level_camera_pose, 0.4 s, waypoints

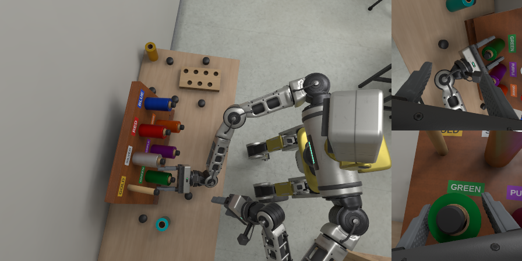R -148 1074 56, -97 -23 -2, 5 -30 95, 70. L 88 943 -45, -58 81 9, -64 -52 56, 70. Base. Camera 1228, 0 97 23, 100 0 0
R463768264403477498505470595070 L522736239442581509436448556070 B500500500

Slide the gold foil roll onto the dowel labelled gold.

R466767264
